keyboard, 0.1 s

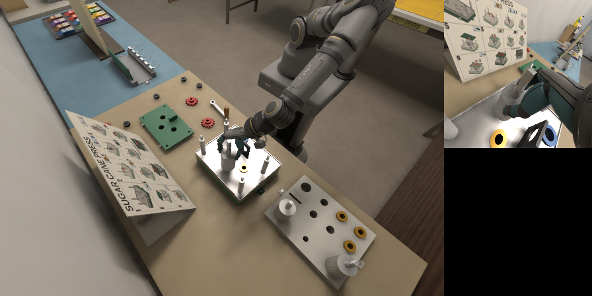R 19 575 357, -18 93 -32, -87 0 49, 44, tips 13 10 105, 17 67 105, 3 66 106. Base. Camera 718, 0 83 55, 100 1 0

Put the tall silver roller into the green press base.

> r1 x13 thumb -1 -11 1 index 0 8 1 middle 0 5 1
